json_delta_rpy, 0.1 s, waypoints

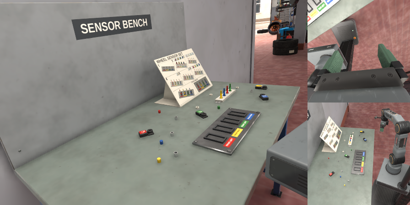R 289 -319 368, 0 0 -100, 0 -100 0, 94. Base. Camera -29 601 435, 80 -49 -34, -55 -82 -13

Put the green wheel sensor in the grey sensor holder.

{"arm": {"position": {"x": 8.6, "y": 6.0, "z": -5.4}}}
